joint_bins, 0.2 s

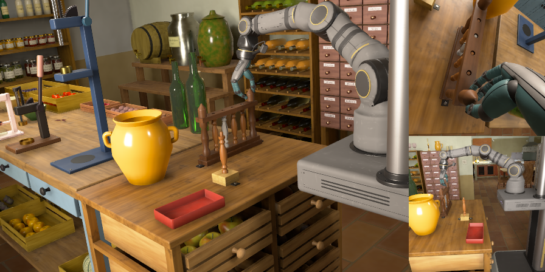R joints 30 55 37 50 -18 75 -64, 584 -104 180, -19 -35 -92, 47 79 -40, 16, tips 8 24 104, 18 55 105, 3 50 105. Torso joints 558. Base. Camera -444 978 506, 73 -62 -30, -66 -74 -10

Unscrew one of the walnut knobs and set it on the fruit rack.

120 142 136 103 118 159 48 5 128 128 128 128 128 128 128 128 128 128 128 128 128
